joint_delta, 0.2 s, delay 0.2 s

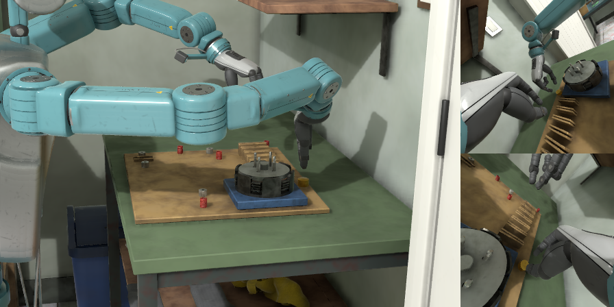R joints 107 43 -83 59 115 -71 -50, 675 -272 71, 0 1 -100, 45 89 1, 12, tips 15 28 124, 15 66 126, 6 43 74. L joints 132 5 -110 77 -75 29 -163, 620 -130 158, 15 -21 -97, -54 80 -26, 1, tips 16 -35 124, 16 -59 125, 7 -43 74. Torso joints 138. Base. Camera -154 -1614 561, 42 86 -29, 90 -44 1

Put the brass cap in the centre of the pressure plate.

R470493503490492519484508t500494500i499505500m500500500 L501500500501500500501501t500501500i500500500m500500500 B500500500
